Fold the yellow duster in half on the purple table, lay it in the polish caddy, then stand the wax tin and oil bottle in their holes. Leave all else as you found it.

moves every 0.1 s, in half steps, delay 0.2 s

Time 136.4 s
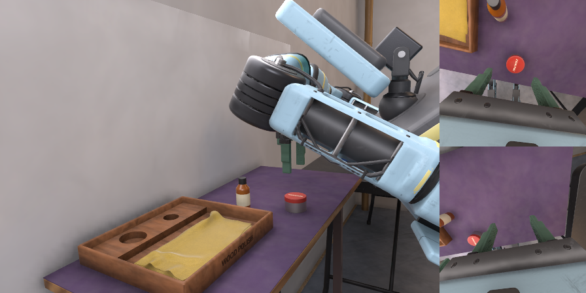C510 R549548508500600500555500583070e609523547 L545555454499600500555500583083e518504381

hold
L501526503
L502554505
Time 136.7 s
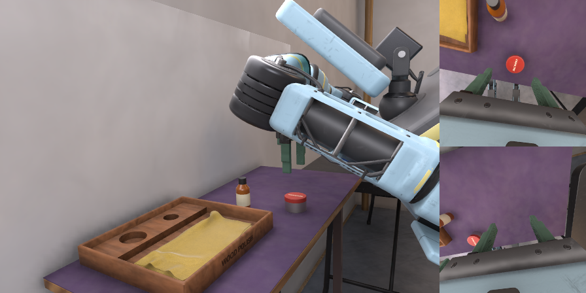C510 R549548508500600500556500583070e609523547 L545555454499600500555500583083e518505381

L503576508499500497500
L503584508499500497485e490536515
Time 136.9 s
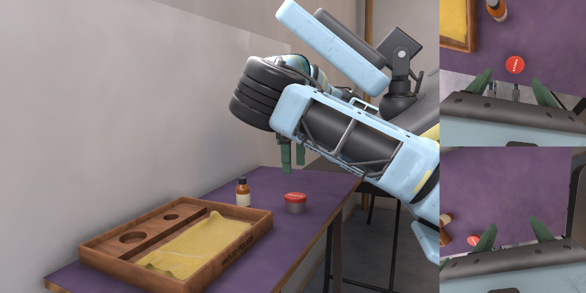C510 R549548508500600500556500583070e609523547 L545557455499600500555500583083e518505381

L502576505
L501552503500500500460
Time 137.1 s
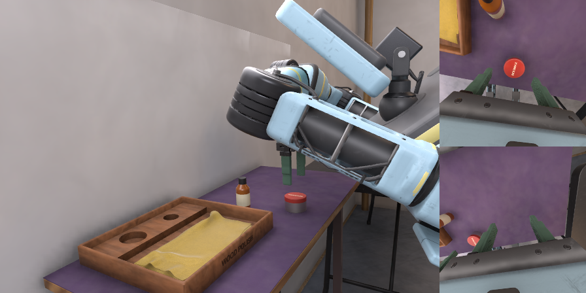C510 R549548508500600500556500583070e609523547 L545565455500600500555500583083e516510383

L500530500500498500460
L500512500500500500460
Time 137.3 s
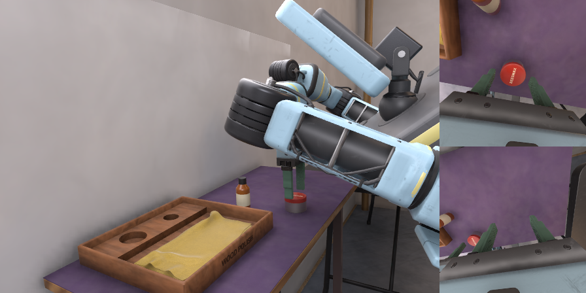C510 R549548508500600500556500583070e609523547 L545574456501600499556500583068e516513384

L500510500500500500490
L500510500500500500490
